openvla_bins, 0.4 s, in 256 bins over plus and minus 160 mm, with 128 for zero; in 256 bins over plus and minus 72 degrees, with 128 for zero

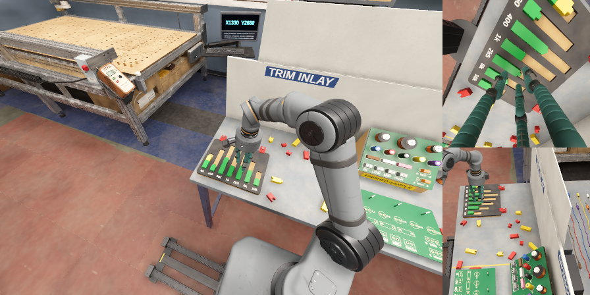R 101 72 760, -1 64 77, -84 -43 35, 40. Base. Camera 680, 0 -64 -77

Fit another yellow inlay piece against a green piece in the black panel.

198 150 110 129 155 159 80 128 128 128
